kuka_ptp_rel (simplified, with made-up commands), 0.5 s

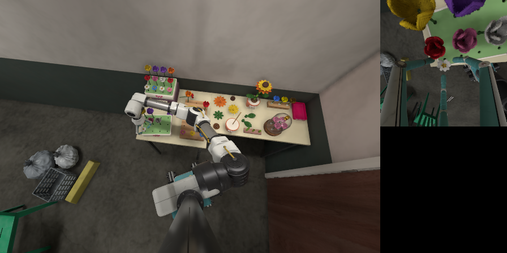R joints 60 0 -67 66 -124 91 32, 521 174 115, 0 10 -99, -90 -43 -4, 55, tips 0 -34 200, 30 17 199, -29 17 199. Torso joints 477. Base. Camera 31 -22 1177, 34 -12 -93, -34 -94 0

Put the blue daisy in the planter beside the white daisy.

PTP_REL {A1 3.32, A2 3.68, A3 -0.46, A4 7.57, A5 3.73, A6 4.92, A7 -6.04}
GRIP(55.7)
